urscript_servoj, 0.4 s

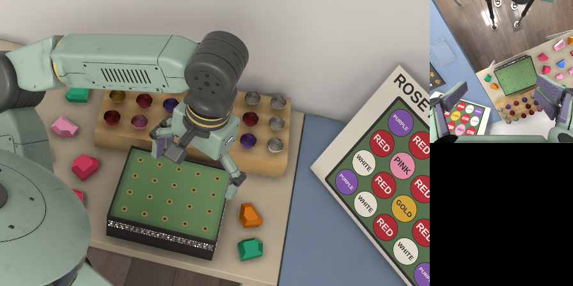R joints -59 122 42 109 39 115 104, 494 -62 337, 0 0 -100, 0 100 0, 120. Torso joints 534. Base. Camera -78 -355 1261, 55 26 -79, 57 -81 13
servoj([-1.0310, 2.1284, 0.7390, 1.8951, 0.6833, 2.0099, 1.8147])
rq_move(0)
set_torso([0.534])
set_base([0.000, 0.000, 0.0000])

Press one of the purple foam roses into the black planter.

set_base([0.030, -0.033, 0.0326])
